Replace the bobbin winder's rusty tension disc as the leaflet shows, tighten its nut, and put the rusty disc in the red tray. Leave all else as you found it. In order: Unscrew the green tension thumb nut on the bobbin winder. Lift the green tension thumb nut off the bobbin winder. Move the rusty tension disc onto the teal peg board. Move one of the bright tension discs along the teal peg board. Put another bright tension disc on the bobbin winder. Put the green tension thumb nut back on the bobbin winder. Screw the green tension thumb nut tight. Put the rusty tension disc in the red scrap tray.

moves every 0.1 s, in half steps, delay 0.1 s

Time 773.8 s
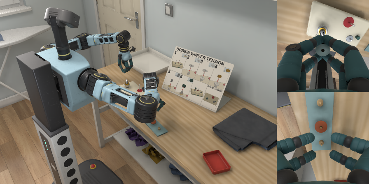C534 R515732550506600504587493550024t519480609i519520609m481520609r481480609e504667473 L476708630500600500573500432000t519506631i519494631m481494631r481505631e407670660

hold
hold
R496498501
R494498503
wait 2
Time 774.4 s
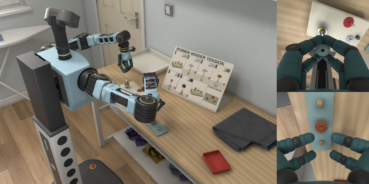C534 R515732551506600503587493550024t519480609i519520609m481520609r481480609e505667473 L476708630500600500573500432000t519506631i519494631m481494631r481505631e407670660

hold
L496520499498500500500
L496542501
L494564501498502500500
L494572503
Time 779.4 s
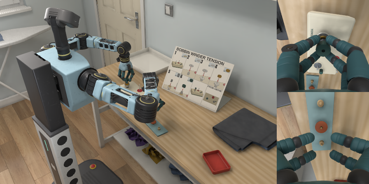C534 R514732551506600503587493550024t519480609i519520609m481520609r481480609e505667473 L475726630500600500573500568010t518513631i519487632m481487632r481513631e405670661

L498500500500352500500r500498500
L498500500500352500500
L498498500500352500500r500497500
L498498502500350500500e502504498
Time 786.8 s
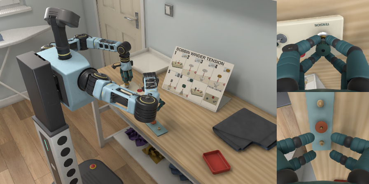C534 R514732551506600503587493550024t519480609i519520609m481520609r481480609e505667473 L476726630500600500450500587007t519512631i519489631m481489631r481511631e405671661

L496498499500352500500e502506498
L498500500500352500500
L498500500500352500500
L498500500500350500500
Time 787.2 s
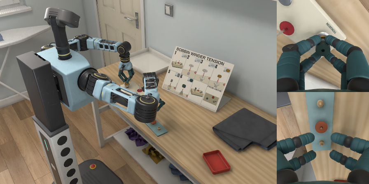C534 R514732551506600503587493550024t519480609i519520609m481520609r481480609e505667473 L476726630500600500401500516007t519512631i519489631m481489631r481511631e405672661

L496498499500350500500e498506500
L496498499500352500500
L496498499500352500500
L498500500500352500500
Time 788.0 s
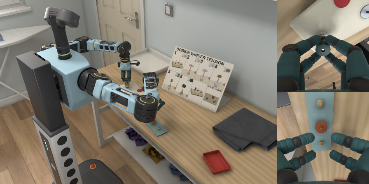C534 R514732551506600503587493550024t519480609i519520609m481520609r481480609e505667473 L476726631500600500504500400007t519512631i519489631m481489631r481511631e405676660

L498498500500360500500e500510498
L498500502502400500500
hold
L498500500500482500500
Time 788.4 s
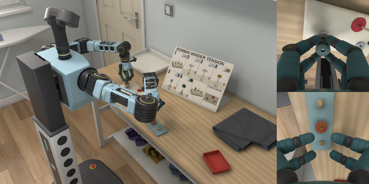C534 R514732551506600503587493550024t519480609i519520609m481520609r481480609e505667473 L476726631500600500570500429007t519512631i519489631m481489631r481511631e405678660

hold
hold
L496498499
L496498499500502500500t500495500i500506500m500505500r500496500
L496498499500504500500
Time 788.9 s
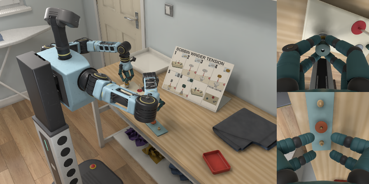C534 R514732551506600503587493550024t519480609i519520609m481520609r481480609e505667473 L475726630500600499573500432006t519511631i519489631m481489631r481511631e405678660

L498498500500530500500t500495500m500505500r500496500
L498500500500576500500t500498499i500504498m500502499r500498499
L498500500500618500500t500495498i500509496m500508497r500492497
L498500500500640498500t500492496i500514493m500512494r500487494
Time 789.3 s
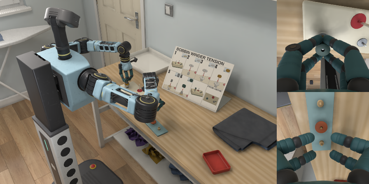C534 R514732551506600503587493550024t519480609i519520609m481520609r481480609e505667473 L475726630499600499553500415000t519507631i519492632m481493631r481508631e405677660

L498498500500646498500t500491496i500515493m500513494r500486494e499484504
L498498500498648498500
L498498500498648500500
L498498500500648500500
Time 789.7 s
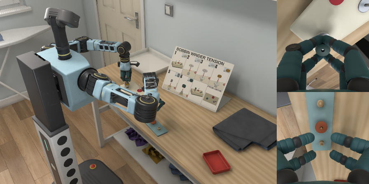C534 R514732551506600503587493550024t519480609i519520609m481520609r481480609e505667473 L475726630500600500469499405000t519505630i519494631m481495631r481506630e405675661

L498498500500648498500e500488502
L498498500500650498500m500512494
L498498500498650500500
L498498500500648500500
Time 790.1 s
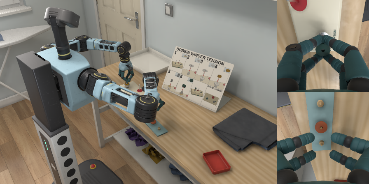C534 R514732551506600503587493550024t519480609i519520609m481520609r481480609e505667473 L475726630500600500407500464000t519505630i519494631m481495631r481506631e405674661

L498498500500648500500e500488502
L496498499500648500500
L496498499500648500500
L498498500500648500500
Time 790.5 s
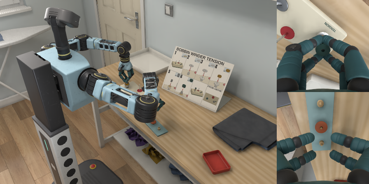C534 R514732551506600503587493550024t519480609i519520609m481520609r481480609e505667473 L475726630500600500413500549000t519505630i519494631m481495631r481506631e405672661

L498498500498650500500
L498498500500650500500e502488500
L498500500500648500500
L498500500500648498500
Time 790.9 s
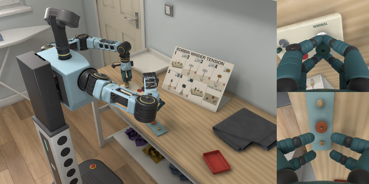C534 R514732551506600503587493550024t519480609i519520609m481520609r481480609e505667473 L476726630500600499483500599000t519505630i519494631m481495630r481506631e405671661

L498498500500648500500
L498498502500648500500
L498498500500648500500e498490502
L498500500498648498500
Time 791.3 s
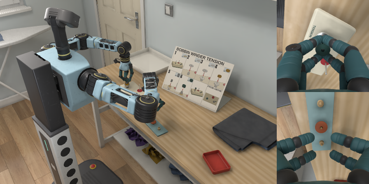C534 R514732551506600503587493550024t519480609i519520609m481520609r481480609e505667473 L476726630499600500565501576000t519505630i519494631m481495631r481506631e406670661

L496500499498650498500
L498498500500650498500
L498498500500622498500
L498498500500574500500
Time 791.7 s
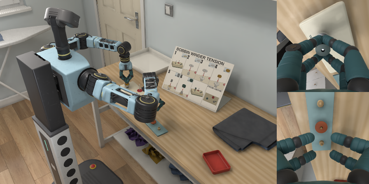C534 R514732551506600503587493550024t519480609i519520609m481520609r481480609e505667473 L475726630500600499600500497000t519505630i519494631m481495631r481506631e405669661

L498500500500532500500
Lt499494497i500512494m500510495r500490495
Lt499495498i500510495m500508496r500492496
hold
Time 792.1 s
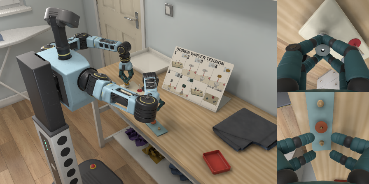C534 R514732551506600503587493550024t519480609i519520609m481520609r481480609e505667473 L475726630499600500597500475000t519505630i519494631m481495631r481506631e406669661

R498502500
R498520500498500502500 L498498500500498500500t500498499i500507497m500505498r500495498
R498540500495500505500 L498498500500488500500t500502500i500500499m500499500r500500499e500494500
R500562500495500507500 L498498500500448500500t500505501i500496500m500495501r500504501
R500572500495500509500 L498500500500402500500i500496500m500495500
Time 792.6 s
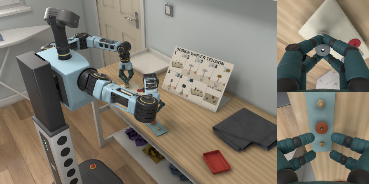C534 R514735551505600502587495550024t519480609i519520609m481520609r481480609e505668474 L475726630499600500597500477000t519506631i519493631m481494631r481507631e406669661

R498574498 L496500499500368500500t500505501i500495500m500495500r500504501e500502500
R498568498 L496500499500356500500t500503500r500504501
R496554499 L496498499500352500500t500501500i500495501m500497500r500502500
R496542499 L496498499500352500500m500499500
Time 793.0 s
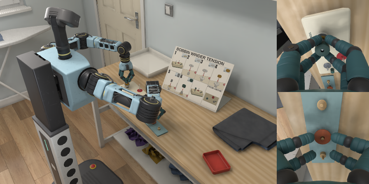C534 R515748551500600500587500550024t519480609i519520609m481520609r481480609e507672477 L476726630500600499591500542006t519512631i519490631m481489631r481511631e405669661

R498524500 L498498500500352502500i500500501m500501500e502504498
L498500502500352502500i500501500
L498500500500352502500
L498498500500352500500
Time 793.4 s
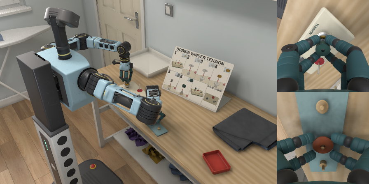C534 R515754551500600500587500550024t519480609i519520609m481520609r481480609e507674478 L476726630500600499525501597008t519511631i519488631m481488631r481511631e405670661

L496498499500352500500e502504498
L496500501500352500500
L496500501500350500500
L498500500500350502500
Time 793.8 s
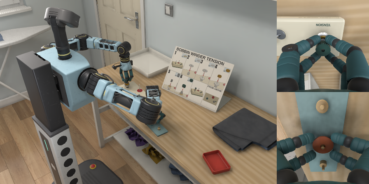C534 R515754551500600500587500550024t519480609i519520609m481520609r481480609e507674478 L475726630500600499441500581007t519511631i519488631m481489631r481511631e405671661

L498498500500352500500e502506498
L498498500500352500500
L496498501500352500500
L496500499500352500500
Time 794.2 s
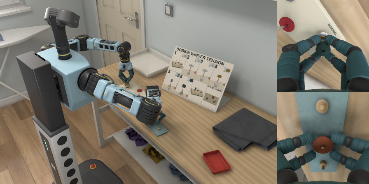C534 R515754551500600500587500550024t519480609i519520609m481520609r481480609e507674478 L476726630500600500400500505007t519511631i519488631m481489631r481511631e405673661

L498500500500352500500e500508498
L498500500500352500500
L498500500500352500500
L496500499500352500500
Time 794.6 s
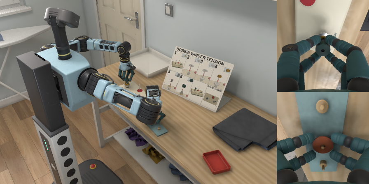C534 R515754551500600500587500550024t519480609i519520609m481520609r481480609e507674478 L476726630500600499433499426007t519511631i519488631m481489631r481511631e405674661

L498498500500352500500e500508498
L496498499500352500500
L498498500502350502500
L498500500502358502500
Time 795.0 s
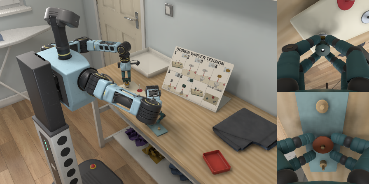C534 R515754551500600500587500550024t519480609i519520609m481520609r481480609e507674478 L476726630500600499515499401007t519511631i519488631m481489631r481511631e405676660

L498500500500400500500
L496500499500448500500
hold
hold
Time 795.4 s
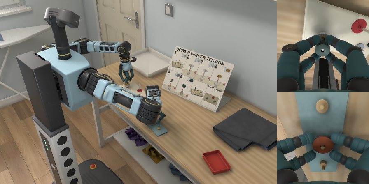C534 R515754551500600500587500550024t519480609i519520609m481520609r481480609e507674478 L476726630500600499572500430007t519511631i519488631m481489631r481511631e405679660

hold
hold
Rt500505500i500495500m500495500r500505500 L498498500500502498500t500494500i500505500m500505500r500495500
L498498500500512498500
Rt500505500m500495500r500505500 L498498502500554500500t500494500i500505500m500505500r500495500e502488502
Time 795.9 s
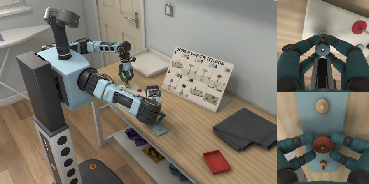C534 R515754551500600500587500550022t519481609i519519609m481519609r481481609e507674478 L475726630500600499573500431005t519511631i519489631m481489631r481511631e405679660

Rt500505500i500495500m500495500r500505500 L498500502500598500500t500499499i500502499m500501499r500499499
Rt500503500i500495500m500499500r500505500 L498500500500632500500t500495498i500508497m500507497r500493497
Rt500501499i500499499m500498498r500502499 L498500500500644498500t500492496i500513494m500511495r500488494
Rt500501498i500497497m500496496r500503497 L498498500498648498500t499490496i500515493m500513494r500485494e502486502
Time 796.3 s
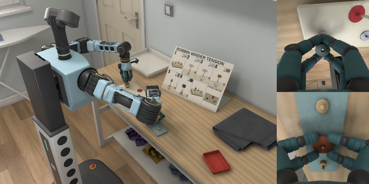C534 R515754551500600500587500550012t519486610i519514609m481515610r481486610e507674478 L475726630499600500534500406000t519506631i519492631m481493631r481508631e405677660

Rm500495496 L498498500498648500500
Rm500496498 L498498500500648500500r500487494
Rt500502500r500503499 L498498500500648500500
Rt500502499i500497499m500497499 L498498502500648498500t500492496e497488504
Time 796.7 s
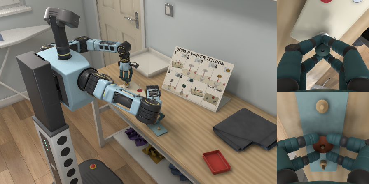C534 R515753551500600500587500550010t519487608i519513607m481513608r481487608e507674478 L475726630499600500449499414000t519504631i519493631m481494630r481506631e405675661

L498498500498648500500
R498492500 L498498500498648500500
R498482500 L498498500500648500500
R498470502 L498498500500650498500e500488502
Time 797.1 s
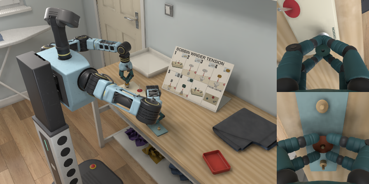C534 R515753551500600500587500550009t519487608i519513608m481512608r481488608e507674478 L475726630500600499401499485000t519502629i519495630m481494630r481506631e405673661

R498460502 L496498499500650498500
R498448500 L498498500500648500500
R498440500 L498498500500648500500
R498444500 L498498500500648500500e502488500
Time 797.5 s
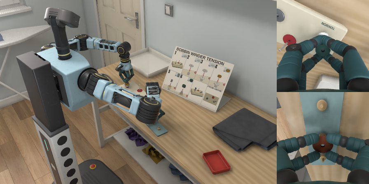C534 R515747551500600500587500550009t519487608i519513608m481512608r481488608e507672477 L475726630500600500426500567000t519502629i519495630m481495630r481506631e405672661

R498456500 L498498500500648500500
R498472500 L498500500500648500500
L498500500500648500500
L498498500500650500500
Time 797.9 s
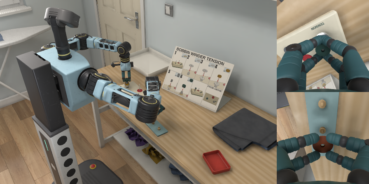C534 R515739551500600500587500550009t519487608i519513608m481512608r481488608e506670476 L475726630500600500505500600000t519501629i519495630m481495630r481506631e405670661

L498498500500650500500e500494500
L498498500500650498500
L498498500498648498500
L498500500498648498500e502490500
